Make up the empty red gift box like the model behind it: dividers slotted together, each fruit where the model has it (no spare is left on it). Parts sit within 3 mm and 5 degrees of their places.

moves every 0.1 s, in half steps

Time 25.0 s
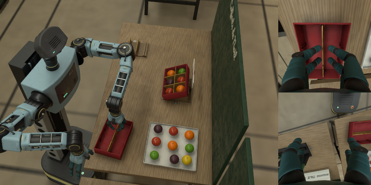C552 R437839406500600500538500592112t519434631i519566631m481566631r481434631e360778405 L474875482501600499595499470016t519516631i519484631m481484631r481516631e486804557

L559492624
L560496627502496501500
L560496627
L560498627504496501500
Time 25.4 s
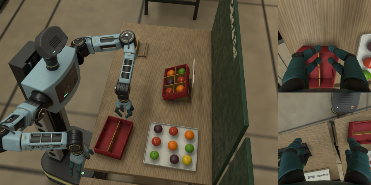C552 R437839406500600500538500592112t519434631i519566631m481566631r481434631e360778405 L483874501501600499596499472016t519516631i519484631m481484631r481516631e487802579

L562498627
L562498627502496501500
L562498627
L559498628502496501500
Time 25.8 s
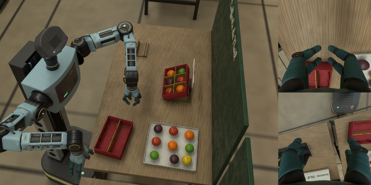C552 R437839406500600500538500592112t519434631i519566631m481566631r481434631e360778405 L495874525500600499597500474016t519516631i519484631m481484631r481516631e482803599

L555498629e448508596
L550498630503496499500
L543496631
L536496635502496501500
